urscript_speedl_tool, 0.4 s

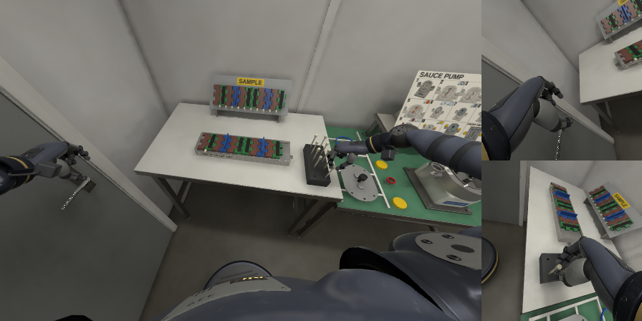R 380 531 386, -10 98 -14, -78 1 63, 7, tips 15 34 124, 24 56 126, 6 56 126, -10 40 66, -21 39 60. L -451 378 273, -5 97 25, 19 26 -95, 29, tips 15 -17 125, 15 -77 125, 6 -44 74, -10 -40 66, -22 -39 60. Base. Head -11 52. Camera 665, 0 79 62, 100 0 0

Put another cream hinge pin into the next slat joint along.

speedl(in_tool([0.000, 0.000, 0.000, 0.00, 0.00, 0.00]), a=5) # right
rq_move(255) # right
set_thumb([0.002, 0.007, -0.004]) # right
set_index([-0.001, 0.000, -0.003]) # right
set_middle([0.000, 0.001, -0.003]) # right
set_ring([0.000, 0.002, -0.006]) # right
set_little([0.000, 0.000, -0.004]) # right
speedl(in_tool([0.000, 0.000, 0.000, 0.00, 0.00, 0.00]), a=5) # left
rq_move(179) # left
set_thumb([0.000, 0.000, 0.000]) # left
set_index([0.000, 0.000, 0.000]) # left
set_middle([0.000, 0.000, 0.000]) # left
set_ring([0.000, 0.000, 0.000]) # left
set_little([0.000, 0.000, 0.000]) # left
set_base([0.000, 0.000, 0.000])
set_head([0.00, 0.00])
